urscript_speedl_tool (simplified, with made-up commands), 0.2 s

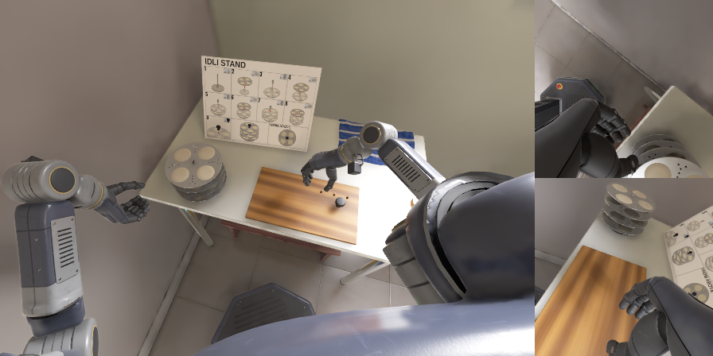R 158 621 365, -2 97 -25, -90 10 43, 46, tips 15 16 125, 21 77 125, 4 78 126, -12 77 122, -27 80 109. L -339 527 284, 35 61 71, 33 -79 52, 27, tips 15 -26 125, 21 -68 125, 4 -67 125, -12 -68 122, -28 -70 109. Base. Camera 709, 0 85 53, 100 0 0

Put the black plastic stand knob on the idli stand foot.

right: speedl(in_tool([-0.007, -0.100, 0.025, -0.04, -0.27, -0.68]), a=5)
right: rq_move(133)
right: set_thumb([0.000, 0.000, 0.000])
right: set_index([0.000, 0.000, 0.000])
right: set_middle([0.000, 0.000, 0.000])
right: set_ring([0.000, 0.000, 0.000])
right: set_little([0.000, 0.000, 0.000])
left: speedl(in_tool([0.000, 0.000, 0.000, 0.00, 0.00, 0.00]), a=5)
left: rq_move(185)
left: set_thumb([0.000, 0.000, 0.000])
left: set_index([0.000, 0.000, 0.000])
left: set_middle([0.000, 0.000, 0.000])
left: set_ring([0.000, 0.000, 0.000])
left: set_little([0.000, 0.000, 0.000])
set_base([0.000, 0.000, 0.00])
